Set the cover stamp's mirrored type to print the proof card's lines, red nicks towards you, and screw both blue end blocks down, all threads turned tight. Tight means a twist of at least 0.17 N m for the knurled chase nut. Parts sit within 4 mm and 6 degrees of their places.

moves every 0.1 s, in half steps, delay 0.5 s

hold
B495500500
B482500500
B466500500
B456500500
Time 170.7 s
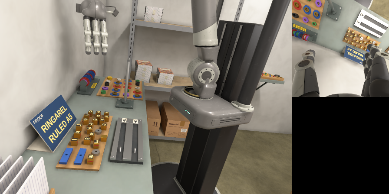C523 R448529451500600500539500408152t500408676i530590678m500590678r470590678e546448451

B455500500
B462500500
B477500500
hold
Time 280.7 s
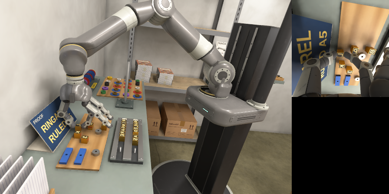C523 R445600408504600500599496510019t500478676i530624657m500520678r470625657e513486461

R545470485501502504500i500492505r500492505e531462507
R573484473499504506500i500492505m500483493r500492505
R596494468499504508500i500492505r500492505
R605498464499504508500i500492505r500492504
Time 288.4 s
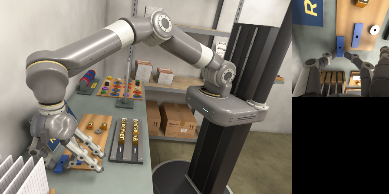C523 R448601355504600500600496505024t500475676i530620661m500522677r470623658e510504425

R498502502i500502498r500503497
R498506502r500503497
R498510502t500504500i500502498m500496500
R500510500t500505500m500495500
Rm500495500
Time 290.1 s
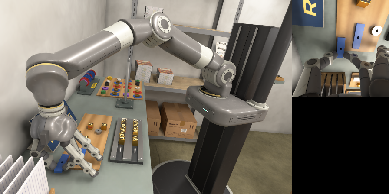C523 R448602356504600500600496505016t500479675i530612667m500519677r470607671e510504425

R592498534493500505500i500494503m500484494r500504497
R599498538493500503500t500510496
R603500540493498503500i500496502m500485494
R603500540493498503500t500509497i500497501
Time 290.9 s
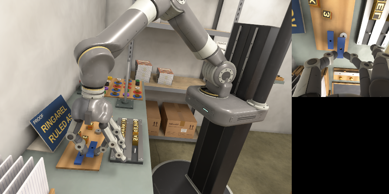C523 R472592365498600494600502506016t500479675i530597675m500519678r470602674e521478442

R538514516498500500500
R514508504m500486495
hold
hold
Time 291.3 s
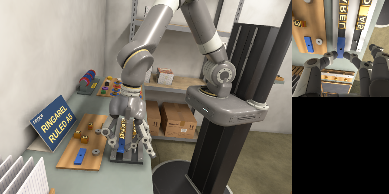C523 R495592374494599489600507506016t500479676i530594676m500519678r470602674e536463451

R500502500502498498500
R500506500514496500500
R500510500524496502500
R500508498518496503500t500508497
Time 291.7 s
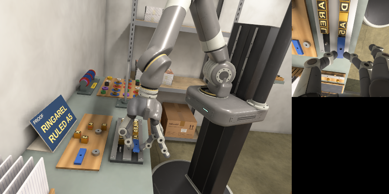C523 R505594377492599487599508506016t500479676i530594676m500519678r470602674e542459452

R500504500
R500504502m500487495
R500504498
R500504498
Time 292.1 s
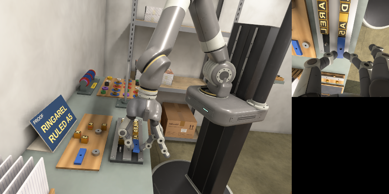C523 R505595378493599491599508508016t500479676i530594676m500519678r470602674e541460450

R500504500
hold
R500502500
hold
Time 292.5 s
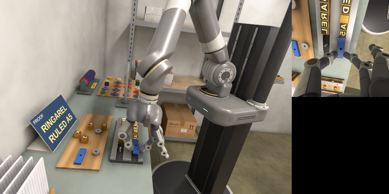C523 R505597378492600499599508511016t500479676i530594676m500519678r470602674e540462446

hold
R500492500
R500486502498502500500
R500486502488500498500
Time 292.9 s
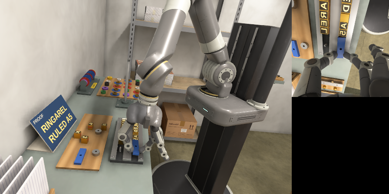C523 R505597377492600499599508511016t500479676i530594676m500519678r470602674e539462445

R500492502480500499500
R499498504484500500500
hold
hold
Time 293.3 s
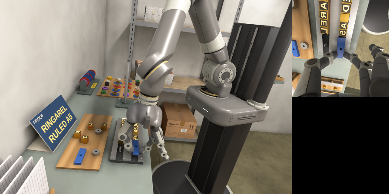C523 R505597377492600499599508511016t500479676i530594676m500519678r470602674e540462445

hold
hold
R498504500516500500500
R498506498528500502500
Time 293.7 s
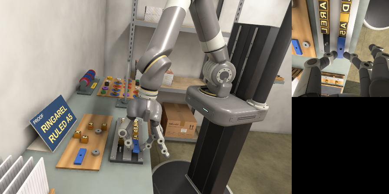C523 R505595378493599489599508509016t500479676i530594676m500519678r470602674e541460451

R501506496522500503500
R502504500
R500504502
R500504498
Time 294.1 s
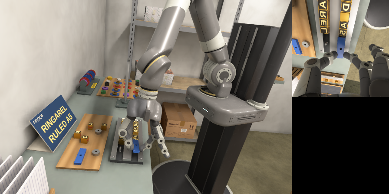C523 R505595378493599490599508510016t500479676i530594676m500519678r470602674e541460451

R500504498
R500504500
hold
hold
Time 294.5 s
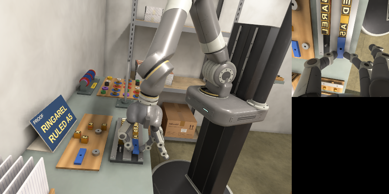C523 R505597378491600502599508511016t500479676i530594676m500519678r470602674e540462444

hold
R500494502
R500486502496500499500
R502488502476500496500e519482537
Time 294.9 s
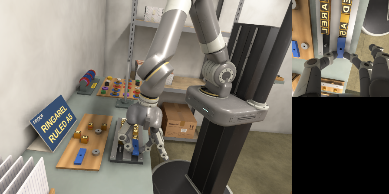C523 R505598377491600502599508511016t500479676i530594676m500519678r470602674e539462443

R501494504457500493500e525478559
R497496508464500496500
hold
hold
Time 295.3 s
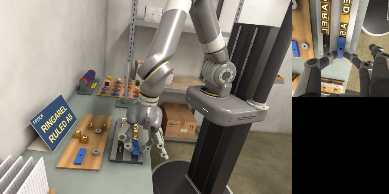C523 R505597377491600502599508511016t500479676i530594676m500519678r470602674e540462443

R500502498
hold
hold
R502502500514500500500
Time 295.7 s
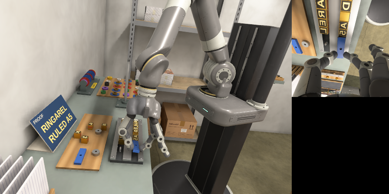C523 R505595378494598480599508509016t500479676i530594676m500519678r470602674e544459453

R502504500526500502500
R500504498520500503500
R500504500
R500502502
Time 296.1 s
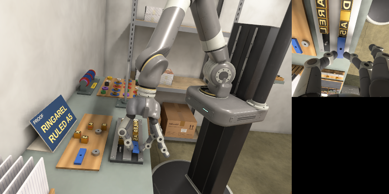C523 R504595378494598479599508509016t500479676i530594676m500519678r470602674e543459453

R500504498
R501504496
R500504500
hold
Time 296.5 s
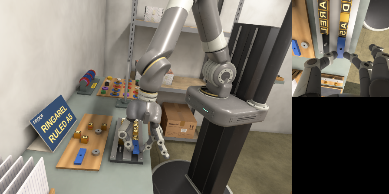C523 R505596378493599492599508510016t500479676i530594676m500519678r470602674e544459447

hold
R500500500
hold
hold
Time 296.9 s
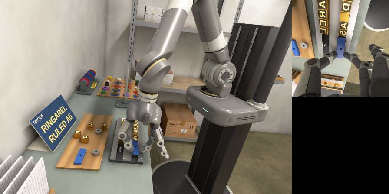C523 R505597378493599492599508510016t500479676i530594676m500519678r470602674e543460446

R500502500
R500506500500502500500
R500504500500504500500
R500502500500508500500
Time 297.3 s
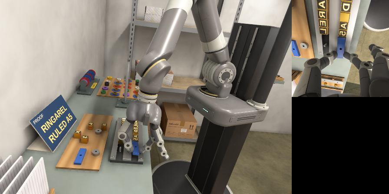C523 R505598378493599492599508510016t500479676i530594676m500519678r470602674e543460446

R498500500500510500500
R498500500500508500500
hold
hold
Rt500507498m500489496r500505497
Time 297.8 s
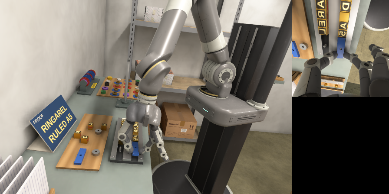C523 R505598378493599492599508508016t500479676i530594676m500519678r470602674e542460445

R500498502t500502499m500496499r500502499
Rt500499500m500501500r500501500
R500496502t500498500m500502500r500499500
R500484502t500497500m500503500
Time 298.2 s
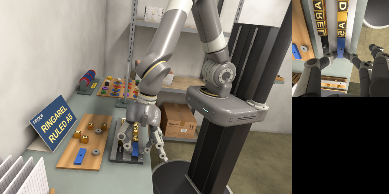C523 R504599378492599492600508503016t500479676i530594676m500519678r470602674e543460445

R498472500t500497500r500497502
R483470495t500497500i500514493m500502500r500509495
R460476494502500498500i500517491m500502500r500515490
R429488489505500495500i500517490r500515489
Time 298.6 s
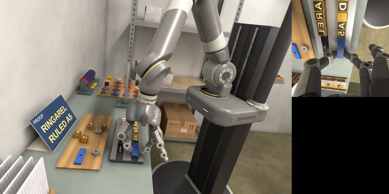C523 R504598378492599492600508503019t500478676i530594676m500520678r470602674e543460445

R403498483505500495500t500499500i500516489r500509493
R394502482505500495500i500513490r500512490
R393500484505500495500i500509493r500512490
R393500484505500497500
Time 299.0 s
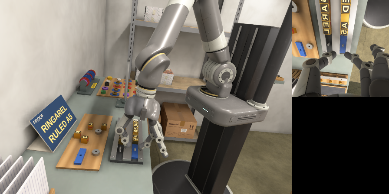C523 R502593377492599493600508503025t500475676i530602673m500523678r470606672e545459447

R398502482505500497500i500504496r500505496
R421508486i500503497r500504496
R449514492502500500500i500503497r500502498
R476510496i500504496
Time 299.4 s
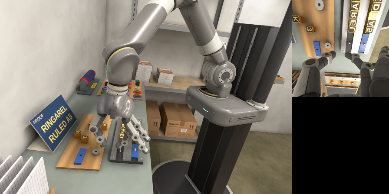C523 R481592374497600497600503503027t500474676i530621660m500524678r470616664e533467445

R494506497
hold
Ri500505496
hold
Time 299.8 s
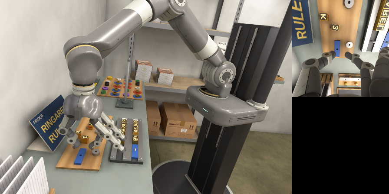C523 R461593371501600500600499503027t500474676i530622660m500524678r470623658e520480439

Ri500502498
R500502500
R500516502
R500532502
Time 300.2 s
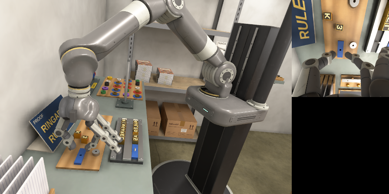C523 R459594370500600500600500504027t500474676i530622660m500524678r470624657e518483437

R500534500
R500526500t500504500m500495500
R500512500t500502499i500499501m500496499
R500506500t500506498i500495505m500492497r500495504
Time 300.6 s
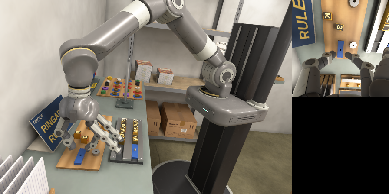C523 R459595370500600500600500504027t500474676i530625657m500524678r470624657e518483437

Rt500501500i500500499m500499500r500501500
Rt500503499i500499501m500496499r500499501
R502498490t500503499i500495504m500495499r500495504
R501500478t500504499i500492506m500494498r500492506
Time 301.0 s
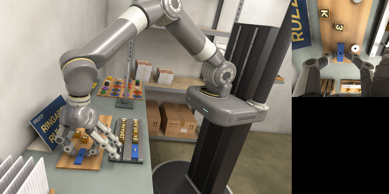C523 R459601371500600500600500504023t500475676i530625657m500522678r470624657e516486437

R501500468i500492506m500496499r500492506
R501500466i500492505r500492505
R501502470i500493505r500494504
R502502474i500496503
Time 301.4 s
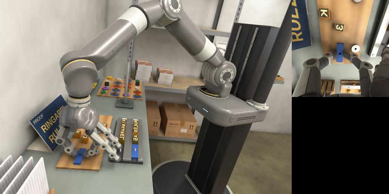C523 R459602370500600500600500504016t500478675i530623658m500518677r470623659e516486437

R500500484t500501500i500502499m500499500r500502499
Rt500499500i500505497m500501500r500504497
R500500500t500497500i500504497m500502500
R501500496500500498500t500496500m500503500
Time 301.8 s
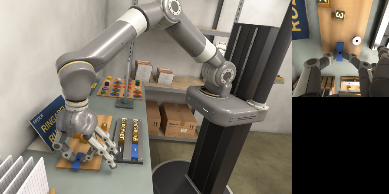C523 R460602363500600500600500503011t500480674i530612666m500514676r470612666e516488432

R501498482499500494500m500503500
R500498472499500494500i500503498m500504500r500503498
R499498480501500496500t500498501i500506495m500505501r500506496
R499498492t500498501i500508494m500505502r500506496
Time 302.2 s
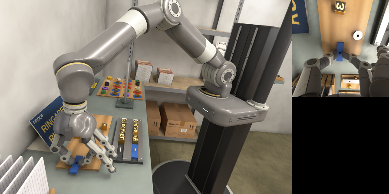C523 R460601361500600500600500504012t500480674i530613666m500515676r470613666e516490430

Rt500498501i500507495r500506495
Ri500504496m500502501r500505496
hold
Ri500503498m500501500
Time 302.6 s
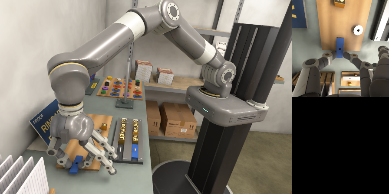C523 R460601357504600500600496504019t500477674i530616664m500519676r470616664e515493428

Ri500503497
R498500500i500504496
R496500501
R498506502
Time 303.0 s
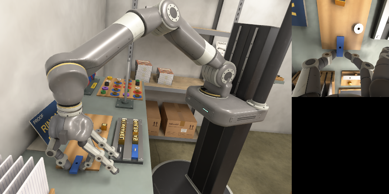C523 R460601356504600500600496504024t500475675i530622660m500523678r470623658e515494427

R500512502t500503500m500496500
R500510500t500504500m500495500
R500504500
Rt500500501m500499499
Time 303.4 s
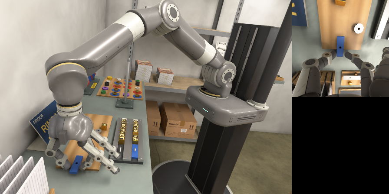C523 R459601356504600500600496504025t500475675i530624657m500524678r470624657e515494427

R500500500t500504499i500497503m500492497r500497503
Rt500509496i500493506m500485494r500493506
Rt500512495i500493506m500483493r500493506
R500498500i500492506m500484494r500492506
